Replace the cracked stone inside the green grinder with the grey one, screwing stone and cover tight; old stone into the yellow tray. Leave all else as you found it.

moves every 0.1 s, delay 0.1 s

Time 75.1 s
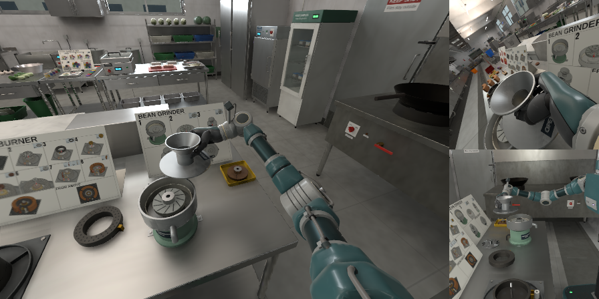C535 R469592372448537423417500556049t515518624i520582625m504582625r487579622l474581609e554598325

R473500446501461500500
R476500451500465500500
R481501459500471500500
R488505473500481500500
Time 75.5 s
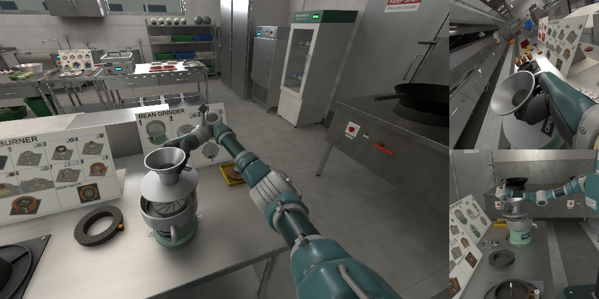C535 R461592353490537408401500511049t515518624i520582625m504582625r488579622l474581609e534594328

R494508486500491500500
R498507495
hold
hold
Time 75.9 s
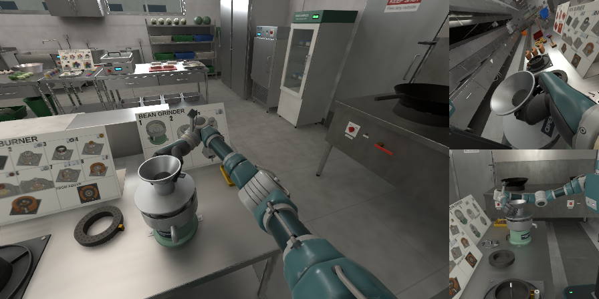C535 R459595346506537407400500493049t515518624i520582625m504582625r488579622l474581609e527593328

hold
hold
R500499498
R500499497
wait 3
